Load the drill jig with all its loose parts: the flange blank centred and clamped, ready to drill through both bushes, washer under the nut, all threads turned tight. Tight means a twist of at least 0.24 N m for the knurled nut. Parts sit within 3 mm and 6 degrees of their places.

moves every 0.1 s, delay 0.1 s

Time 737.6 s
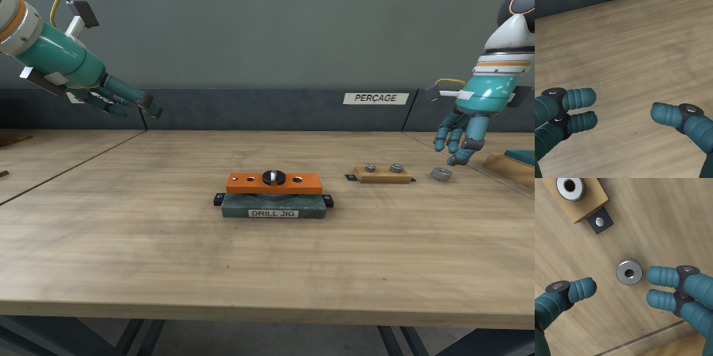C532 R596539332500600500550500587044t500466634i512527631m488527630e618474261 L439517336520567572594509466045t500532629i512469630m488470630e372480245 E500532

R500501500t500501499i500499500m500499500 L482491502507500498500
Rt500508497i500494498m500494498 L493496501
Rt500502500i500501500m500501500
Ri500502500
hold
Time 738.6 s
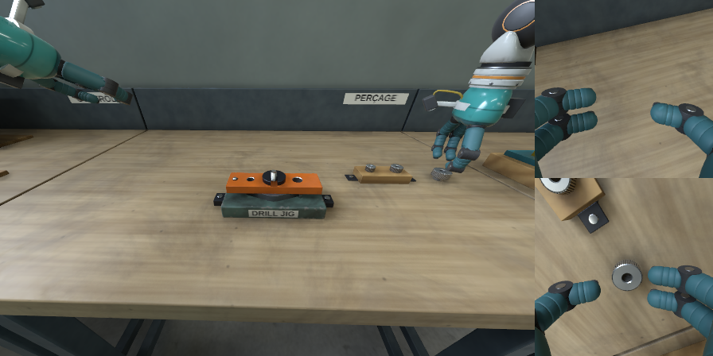C532 R598546332500600500549500587039t500471630i512528630m488528630e618478261 L431512337521558579594510467045t500532629i512469630m488470630e367476236 E500532

R501514500
R500509500
hold
R500501500
hold
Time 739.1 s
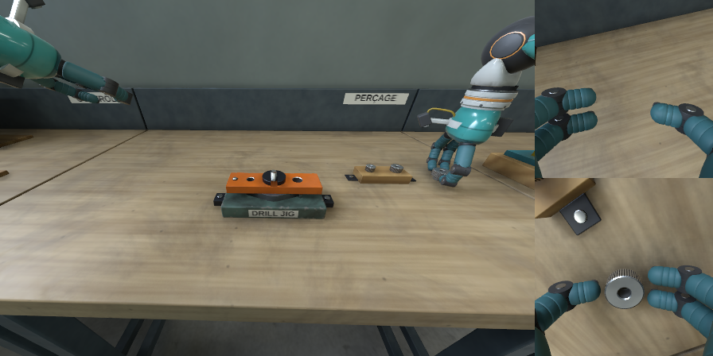C532 R598552332500600500549500587039t500471630i512528630m488528630e617480261 L431512337521557579594510467045t500532629i512469630m488470630e367476236 E500532

hold
Rt500505500i500495500m500495500
hold
Rt500505500
Ri500495500m500495500
Ri500495500m500495500
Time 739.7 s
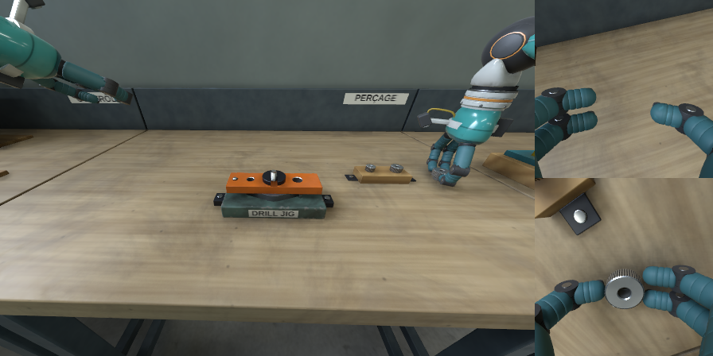C532 R598552332500600500549500587030t500476630i512523630m488523630e617480261 L431512337521557579594510467045t500532629i512469630m488470630e367476236 E500532

Rt500497500
Ri500500501m500495500
Rt500503498i500498499m500498499
Rt500511495i500493497m500493497
Rt500514493i500490495m500492495
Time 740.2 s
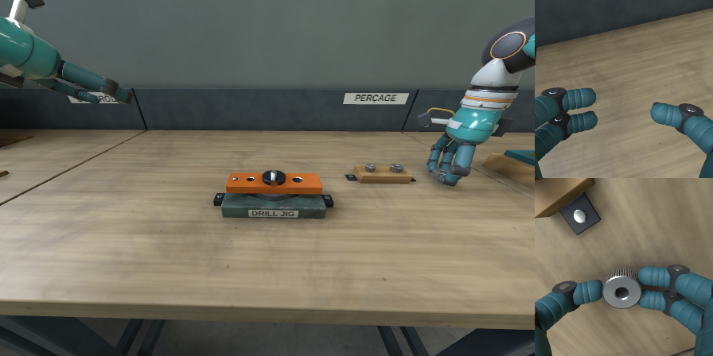C532 R599552332500600500549500587026t500476629i512520630m488518630e617480261 L431512337521558579594510467045t500532629i512469630m488470630e367476236 E500532

R499496500t500510496i500492496m500493496
R499489500t500510496i500491496m500491496
R493478499500497501500
R482468496500492501500t500512495i500489496m500489496
R467466493500485500500t500513494i500488495m500488495
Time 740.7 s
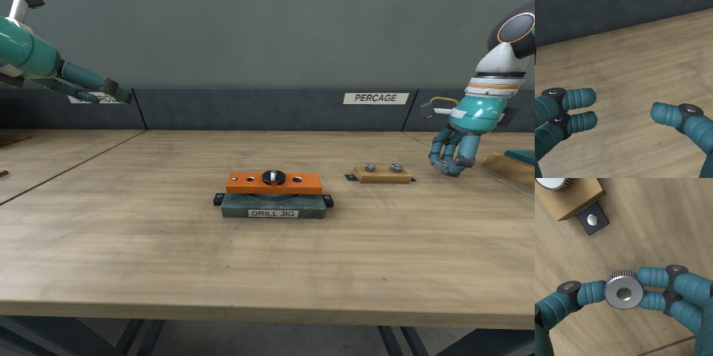C532 R596545332499600500546500589023t500478628i512518630m488518630e618478261 L431512337521557579594510467045t500532629i512469630m488470630e367476236 E500532

R453471491500479499500t500515493i500487494m500487494
R444479490500476500500t500517492i500486493m500486493
R440485489500474500500t500517491i500485493m500485493
R439490488500473500500
R439493489500473500500
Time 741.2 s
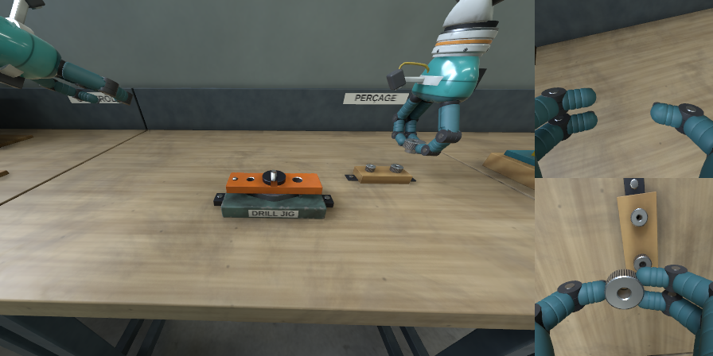C532 R565532326500600501500499600022t500479629i512518630m488517630e611472267 L431512337521558579594510467045t500532629i512469630m488470630e367476236 E500532

R440495489500473500500
R439497488500473500500
R439499488500473500500
R438500489500473500500
R440501489500474500500
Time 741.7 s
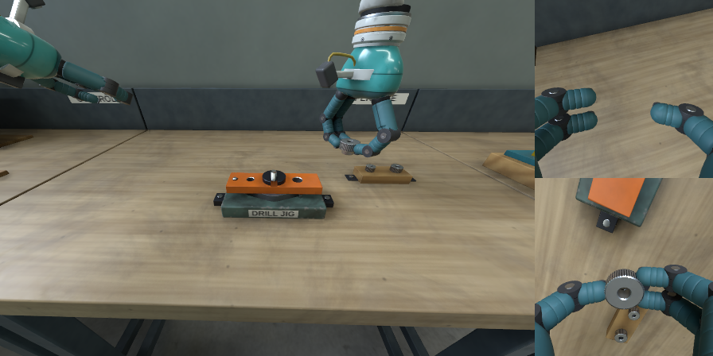C532 R531531320501600501451499587022t500479629i512518630m488517630e593474278 L431512337521558579594510467045t500532629i512469630m488470630e367476236 E500532

R443501490500475501500
R452501491500479501500
R465501493500485500500
R479501496501491500500
hold
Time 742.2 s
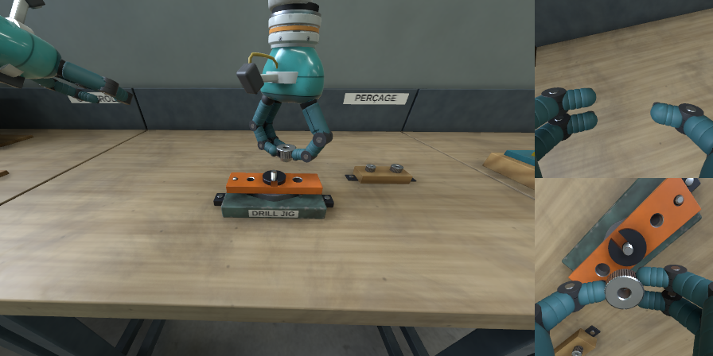C532 R506532321501600501425500567022t500479629i512518630m488517630e573475288 L427512342522558579594510467045t500532629i512469630m488470630e363477241 E500532

hold
hold
R495502494500500501500
R490504489501500502500
R492506491
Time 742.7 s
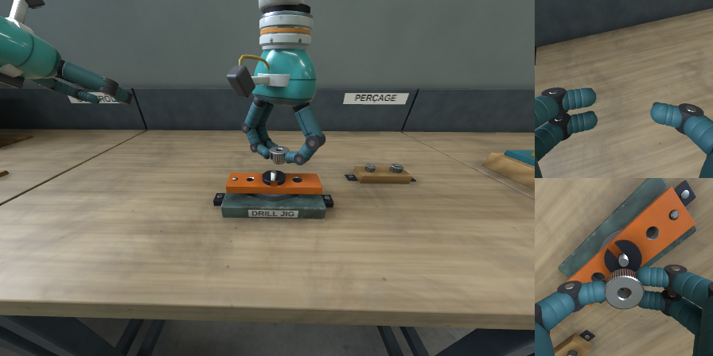C532 R506533315499600502424498565022t500479629i512518630m488517630e575475284 L430512337521557579594510467045t500532629i512469630m488470630e367476236 E500532

R498507497
R500507500
R500506500
hold
R500501500
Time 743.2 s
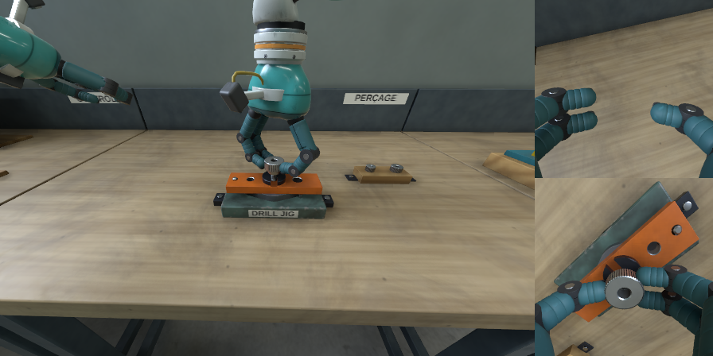C532 R505536313498600503424497565022t500479629i512518630m488518630e575477283 L430512337521558579594510467045t500532629i512469630m488470630e367476236 E500532

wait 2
R501500500500524500500
R501500500500548500500
R500500500500556500500
R500500500500557500500
R501500500500558500500
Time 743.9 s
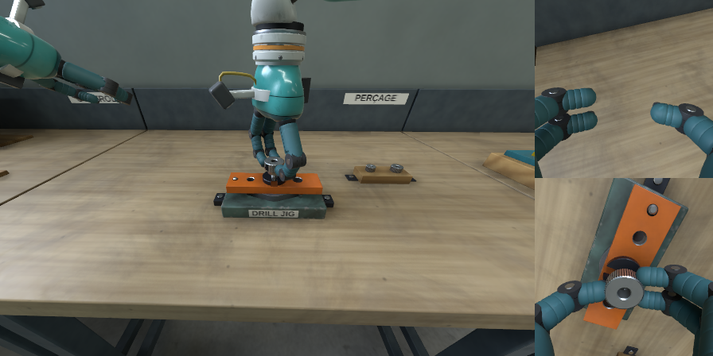C532 R502536318500600503471497595022t500479629i512518630m488517630e571478288 L427513342522558579594510467045t500532629i512469630m488470630e363477241 E500532

R501500501500558500500
R501500501500558500500
R501500501501558500500e497509499
R501500501501558500500
R501500501500558500500
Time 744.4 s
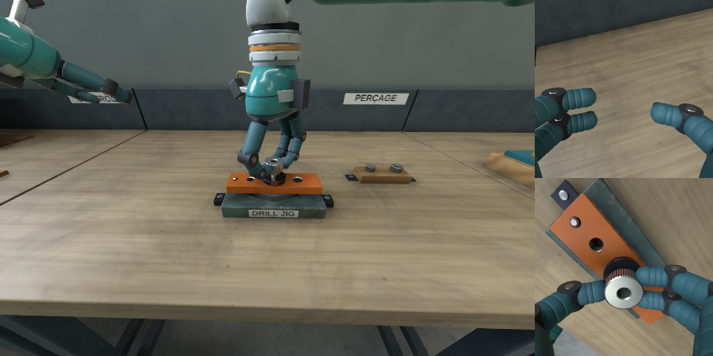C532 R502537318503600503571496571022t500479629i512518630m488517630e569481288 L427512342522557579594510467045t500532629i512469630m488470630e363477242 E500532

R501500501500558500500
R501500501500558500500
R501500501500558500500
R501500501500558500500t500517492i500485492m500485491
R501500501500558500500e499511498
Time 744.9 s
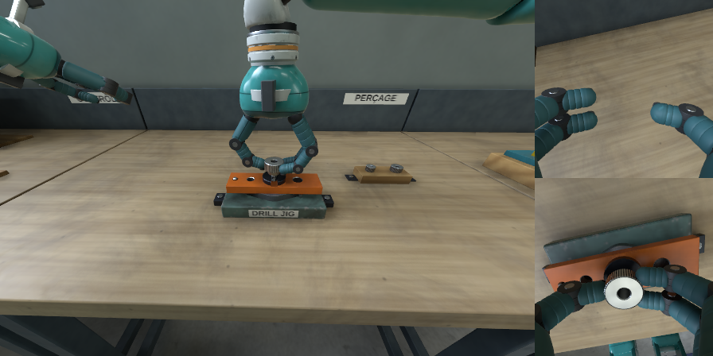C532 R505536313503600500596497471022t500479629i512518630m488517630e571484283 L431512337521557579594510467045t500532629i512469630m488470630e367476236 E500532

R501500501500558500500
R501500501500557500500e501504499
R501500501500558500500e503497500
R501500501500558500500
R501500501500558500500
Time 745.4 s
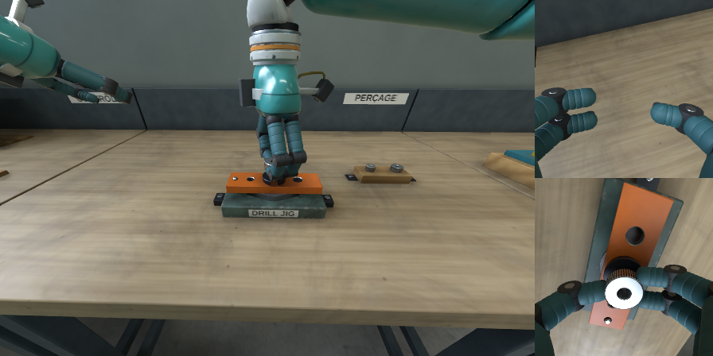C532 R505536313501600498519498402022t500479629i512518630m488517630e571487282 L430512337521557579594510467045t500532629i512469630m488470630e367476236 E500532

R501500501500558500500
R501500500500558500500
R501500500500558501500e504499499
R501500500500557501500
R501500500500557500500
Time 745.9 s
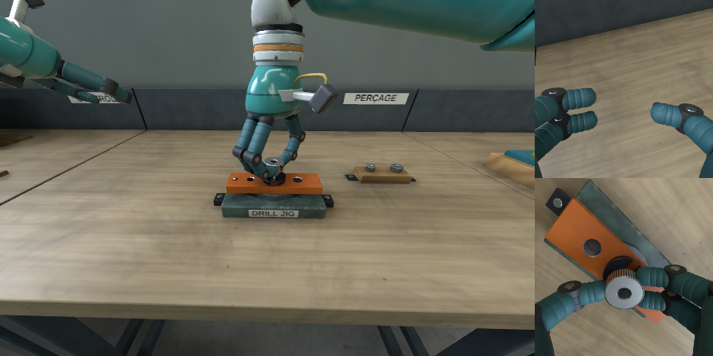C532 R505536313499600499422498437022t500479629i512518630m488517630e572489281 L431512337521557579594510467045t500532629i512469630m488470630e367476236 E500532

R501500500499554500500
R500500500500534501500
R500500500500512501500
hold
R500500500500500500500
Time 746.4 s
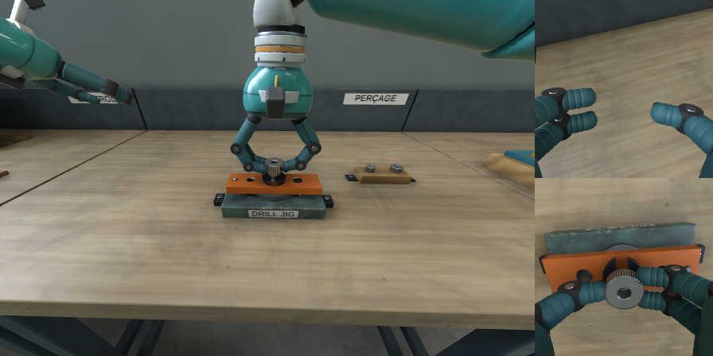C532 R501536316498600501400498505022t500479629i512518630m488517630e568491284 L427512340522558579594510467045t500532629i512469630m488470630e363476239 E500532

hold
Rt500513494i500488494m500488494
Rt500504498i500496498m500496498
Rt500499500i500501500m500501500
Rt500498500i500502500m500502500
Rt500497500i500503500m500503500
Rt500496501i500504500m500504500
Rt500495500i500506500m500506500
Rt500498500i500504500
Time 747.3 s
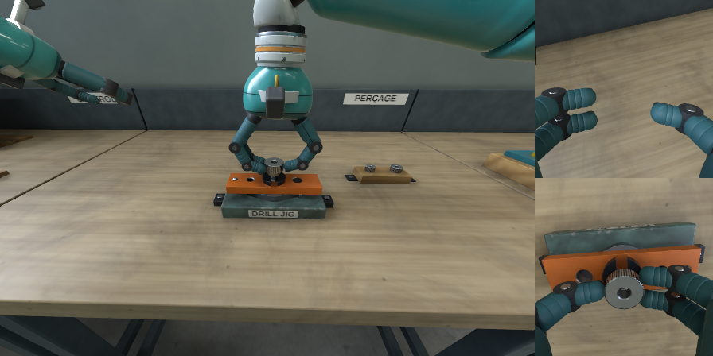C532 R501536316498600501400498505029t500475629i512521630m488521630e568491284 L427512340522558579594510467045t500532629i512469630m488470630e363476239 E500532

Rm500503500
Rt500501500
R500500500500496500500
R501500500500476499500
R501500500500454499500
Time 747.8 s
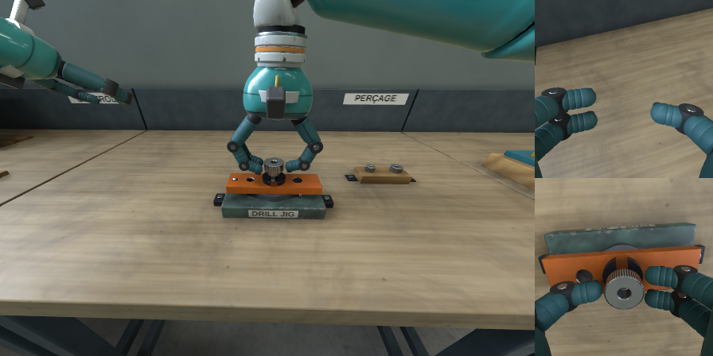C532 R501536316498600501400498503035t500473629i512525631m488526631e569491284 L427512340522557579594510467045t500532629i512469630m488470630e363476239 E500532

R500500501501443499500
R500500501501441499500
R500500500501442499500
R500500500501442499500
R500500501501441500500
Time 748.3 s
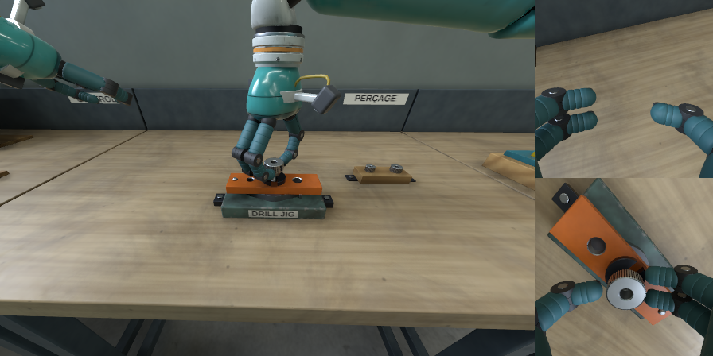C532 R501536316500600500443500418035t500473629i512525631m488526631e569486285 L427512340522557579594510467045t500532629i512469630m488470630e363476239 E500532

R500500501500441500500
R499500500500441500500
R499500499500441500500
R500500499500441500500
R500500500500441500500
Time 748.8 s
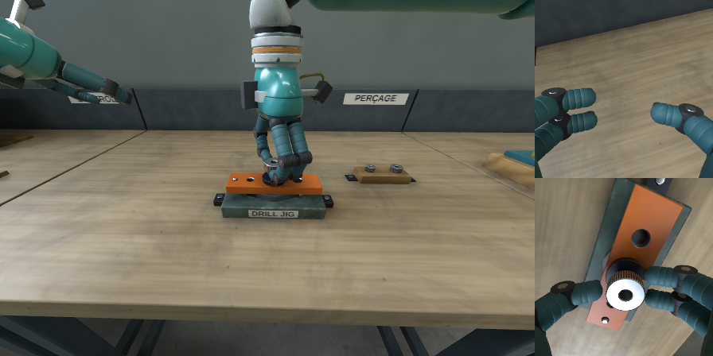C532 R501536316500600501557500418035t500473629i512525631m488526631e569481286 L427512340522557579594510467045t500532629i512469630m488470630e363476239 E500532

R500500500500441500500
R500500499500441500500
R500500499500442500500
R500500500500442500500
R500500500500441500500
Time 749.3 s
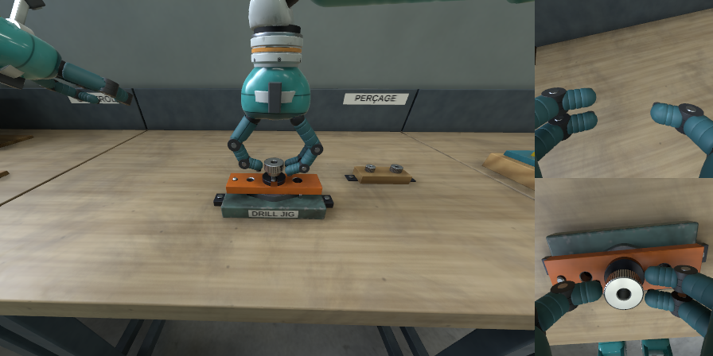C532 R501536316501600501600499503035t500473629i512525631m488526631e569478286 L427512340522557579594510467045t500532629i512469630m488470630e363476239 E500532

R500500499500441500500
R500500499500441500500
R501500500500441500500
R501500500500441500500
R500500500500441500500
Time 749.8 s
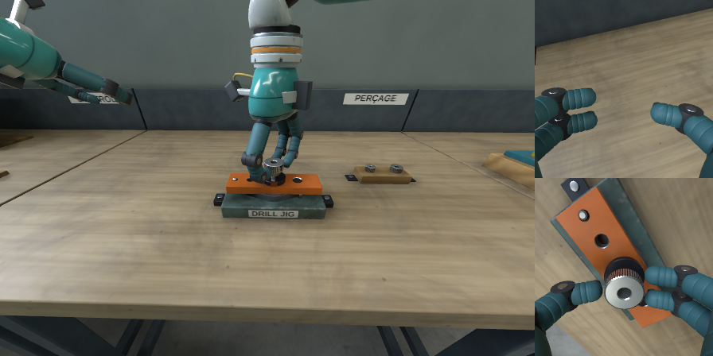C532 R501536316501600501532499595035t500473629i512525631m488526631e570475287 L427512340522557579594510467045t500532629i512469630m488470630e363476239 E500532

R500500500500441500500
R501500500500442500500
R501500500500442500500
R501500500500445500500
R500500500500465500500
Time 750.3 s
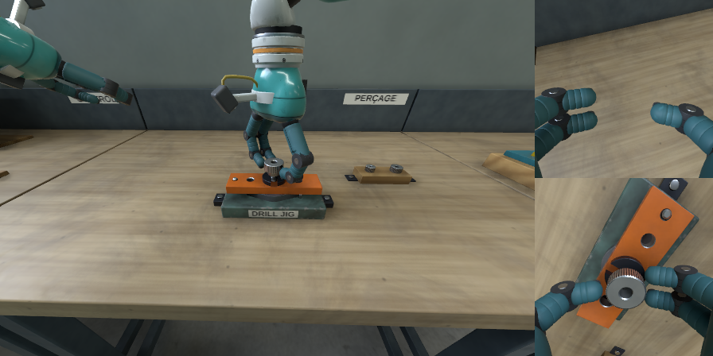C532 R502536316501600501438499578035t500473629i512525631m488526631e570474287 L427512340522557579594510467045t500532629i512469630m488470630e363476239 E500532

hold
hold
hold
R500500500500501500500t500505500i500495500m500495500
R500500500499502500500
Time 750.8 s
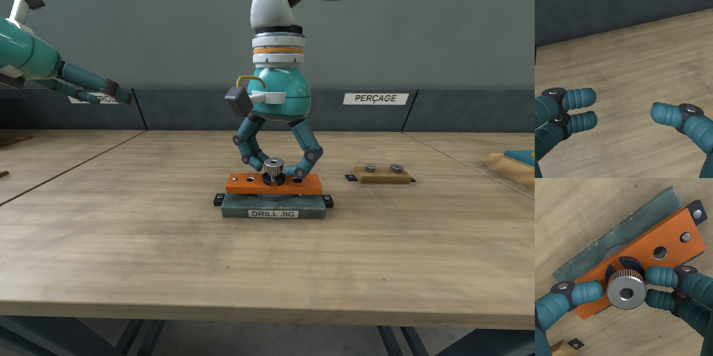C532 R502536316500600501417500556035t500473629i512525631m488525631e570473287 L427512340522557579594510467045t500532629i512469630m488470630e363476239 E500532

R500500500499502500500i500495500m500495500
R500500500500502500500t500503500i500499500m500495500
R500500500500502500500t500499500i500501500m500499500
R500500500500506500500t500504498i500494498m500495498
R500500500500523499500t500509494i500489495m500491495
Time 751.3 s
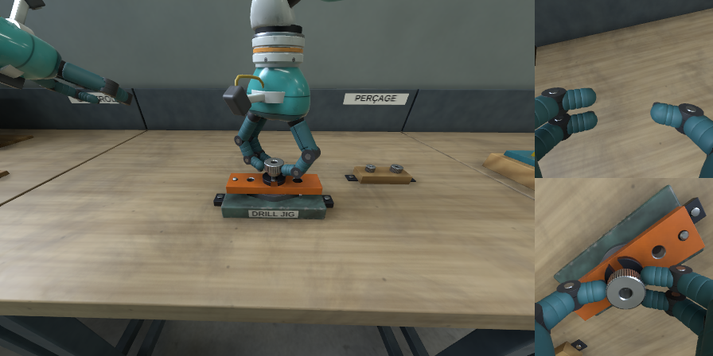C532 R501536316500600500420500560027t500477629i512522631m488521631e570473287 L427512340522557579594510467045t500532629i512469630m488470630e363476239 E500532

R500500500500542499500t500511494i500489495m500490495e500505500
R500500500501553500500t500512494i500489495m500489495
R500499500501557500500t500511495i500489496
R500499500500559500500m500490496
R499499500500560500500
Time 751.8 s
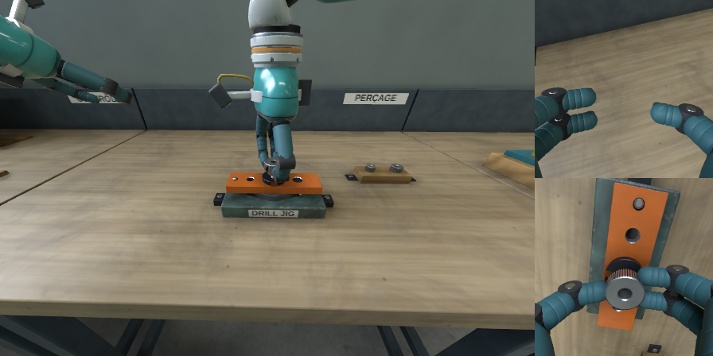C532 R505537313501600501492499600023t500479629i512519630m488519630e573475284 L431512337521557579594510467045t500532629i512469630m488470630e367476236 E500532

R499500500501559500500t500512494m500489496
R500500500501559500500t500514492i500488494m500488494
R500500501500559500500t500516491i500486493m500487493
R500500501500559500500m500486493
R500499501500559500500t500516491
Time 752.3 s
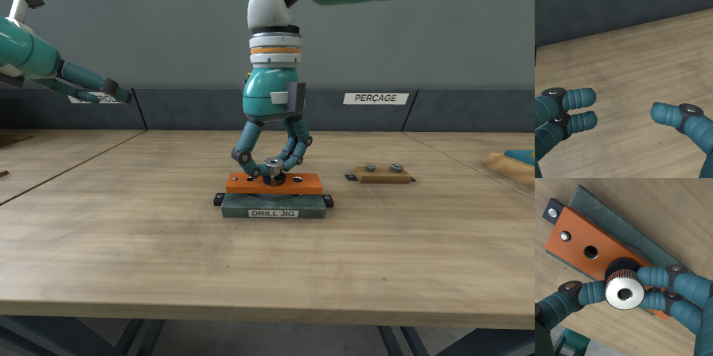C532 R505537313501600501586499551022t500479628i512519630m488518630e573477284 L430512337521557579594510467045t500532629i512469630m488470630e367476236 E500532

R500499501500559500500e500508499
R500499501501559500500
R500499501501559500500
R501499501500559500500
R501499501500559500500
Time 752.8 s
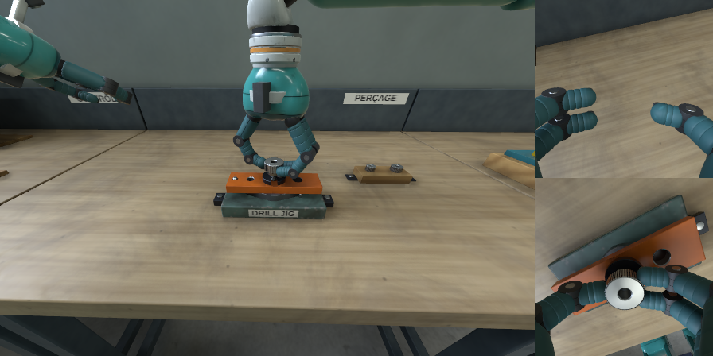C532 R505537313501600501584500446022t500479629i512519630m488518630e573480283 L431512337521557579594510467045t500532629i512469630m488470630e367476236 E500532

R501500501500559500500
R501499501500559500500
R502499501500559500500
R502499501500560500500
R502499500500560500500e499510498
